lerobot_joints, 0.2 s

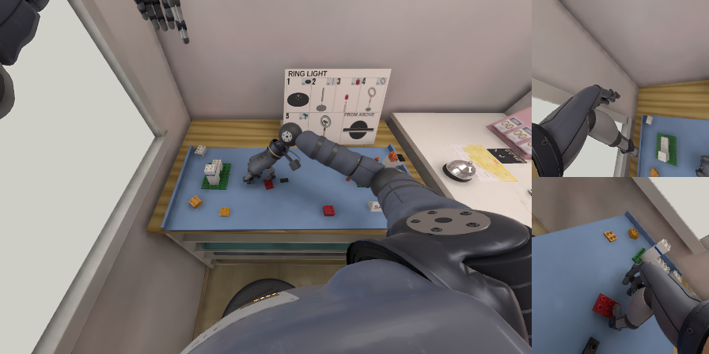R joints 36 44 -43 99 82 -72 -48, 486 -167 873, 0 0 -100, 14 99 0, 27, tips 16 17 107, 16 76 108, 6 44 74, -10 40 66, -22 39 59. L joints 115 -7 -76 41 67 -96 54, 650 -45 1311, 0 0 -100, -98 -18 0, 96, tips 15 12 123, 21 -106 124, 4 -106 125, -13 -107 122, -28 -104 102. Torso joints 726. Head -24 53. Camera 118 -30 1429, 55 -24 -80, -40 -92 0
{"right_j1.pos": 36.5, "right_j2.pos": 43.8, "right_j3.pos": -43.1, "right_j4.pos": 98.8, "right_j5.pos": 81.9, "right_j6.pos": -72.0, "right_j7.pos": -47.5, "right_grip.pos": 28, "right_thumb_x.pos": 15.6, "right_thumb_y.pos": 17.3, "right_thumb_z.pos": 107.0, "right_index_x.pos": 16.2, "right_index_y.pos": 75.6, "right_index_z.pos": 107.5, "right_middle_x.pos": 6.2, "right_middle_y.pos": 43.5, "right_middle_z.pos": 74.2, "right_ring_x.pos": -9.9, "right_ring_y.pos": 40.1, "right_ring_z.pos": 66.2, "right_little_x.pos": -21.6, "right_little_y.pos": 39.1, "right_little_z.pos": 59.3, "left_j1.pos": 115.4, "left_j2.pos": -7.5, "left_j3.pos": -76.1, "left_j4.pos": 40.6, "left_j5.pos": 66.9, "left_j6.pos": -95.7, "left_j7.pos": 54.4, "left_grip.pos": 100, "left_thumb_x.pos": 15.0, "left_thumb_y.pos": 12.0, "left_thumb_z.pos": 123.1, "left_index_x.pos": 21.1, "left_index_y.pos": -105.7, "left_index_z.pos": 124.2, "left_middle_x.pos": 4.0, "left_middle_y.pos": -106.2, "left_middle_z.pos": 125.3, "left_ring_x.pos": -12.6, "left_ring_y.pos": -106.9, "left_ring_z.pos": 121.5, "left_little_x.pos": -28.2, "left_little_y.pos": -104.4, "left_little_z.pos": 102.2, "t1.pos": 725.7, "pan.pos": -23.6, "tilt.pos": 53.2}

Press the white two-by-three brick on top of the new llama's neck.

{"right_j1.pos": 36.3, "right_j2.pos": 43.7, "right_j3.pos": -43.2, "right_j4.pos": 98.6, "right_j5.pos": 81.7, "right_j6.pos": -71.8, "right_j7.pos": -47.6, "right_grip.pos": 28, "right_thumb_x.pos": 15.5, "right_thumb_y.pos": 17.8, "right_thumb_z.pos": 106.7, "right_index_x.pos": 16.2, "right_index_y.pos": 75.5, "right_index_z.pos": 107.0, "right_middle_x.pos": 6.2, "right_middle_y.pos": 43.6, "right_middle_z.pos": 73.8, "right_ring_x.pos": -9.9, "right_ring_y.pos": 40.2, "right_ring_z.pos": 66.2, "right_little_x.pos": -21.4, "right_little_y.pos": 39.0, "right_little_z.pos": 59.3, "left_j1.pos": 115.4, "left_j2.pos": -7.5, "left_j3.pos": -76.1, "left_j4.pos": 40.6, "left_j5.pos": 66.9, "left_j6.pos": -95.7, "left_j7.pos": 54.5, "left_grip.pos": 100, "left_thumb_x.pos": 15.0, "left_thumb_y.pos": 12.0, "left_thumb_z.pos": 123.1, "left_index_x.pos": 21.1, "left_index_y.pos": -105.6, "left_index_z.pos": 124.2, "left_middle_x.pos": 4.0, "left_middle_y.pos": -106.2, "left_middle_z.pos": 125.3, "left_ring_x.pos": -12.6, "left_ring_y.pos": -106.9, "left_ring_z.pos": 121.5, "left_little_x.pos": -28.2, "left_little_y.pos": -104.4, "left_little_z.pos": 102.2, "t1.pos": 725.7, "pan.pos": -23.5, "tilt.pos": 53.2}
